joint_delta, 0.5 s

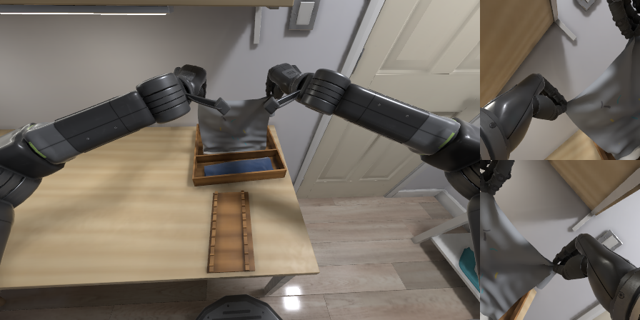R joints 102 43 -81 101 32 -50 53, 682 -132 259, 63 5 -77, 72 33 61, 0, tips 15 38 125, 22 50 125, 3 48 126, -13 47 122, -28 49 109. L joints 99 33 -76 104 23 -70 60, 665 85 264, 63 5 -77, -76 21 -61, 0, tips 15 -39 124, 21 -47 124, 4 -50 126, -12 -47 122, -28 -49 109. Torso joints 175. Base. Head -3 36. Camera 169 -5 496, 69 -4 -72, -5 -100 1

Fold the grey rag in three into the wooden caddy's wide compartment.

R507467476425525538479500t501514496i499493498m501497499r500500500l500500500 L492482496434511543477500t501489497i499505498m500505498r500500500l500499500 T499 B500500500 E500500
